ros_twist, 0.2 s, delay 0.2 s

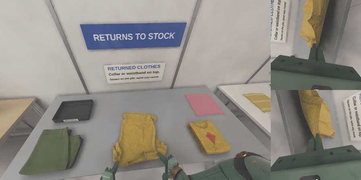R 295 -177 55, 77 44 -47, 52 1 86, 4. L 266 96 59, 83 -32 -46, -49 1 -87, 2. Base. Head -4 42. Camera 99 -6 820, 74 -5 -67, -7 -100 0

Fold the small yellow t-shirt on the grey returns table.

right_twist: {linear: {x: -0.050, y: 0.003, z: -0.041}, angular: {x: -0.04, y: -0.02, z: -0.02}}
right_gripper: {position: 0.001}
left_twist: {linear: {x: -0.055, y: 0.000, z: -0.046}, angular: {x: 0.00, y: 0.00, z: 0.00}}
left_gripper: {position: 0.000}
cmd_vel: {linear: {x: 0.000, y: 0.000}, angular: {z: 0.00}}
head: {pan: 0.00, tilt: 0.00}
